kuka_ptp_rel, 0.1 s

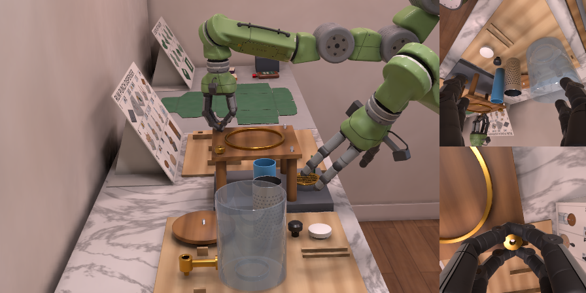R joints 5 34 50 21 49 -132 63, 652 -249 172, 0 0 -100, 94 -34 0, 0, tips 19 -5 147, 18 2 144, -18 6 147, -18 -2 144. L joints 29 -20 94 46 94 -144 -101, 513 273 242, 33 -47 -82, 82 57 0, 126, tips 18 74 146, 18 -74 147, -18 -74 147, -18 74 146. Torso joints 815. Base. Camera 904 1312 697, -15 -93 -35, -98 17 -4

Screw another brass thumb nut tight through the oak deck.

R: PTP_REL {A1 -0.06, A2 0.15, A3 1.14, A4 -1.86, A5 -0.72, A6 0.95, A7 11.74}
L: PTP_REL {A1 0.00, A2 0.06, A3 0.18, A4 -0.16, A5 0.12, A6 -0.13, A7 0.15}
SET_torso({t1 -1.1})
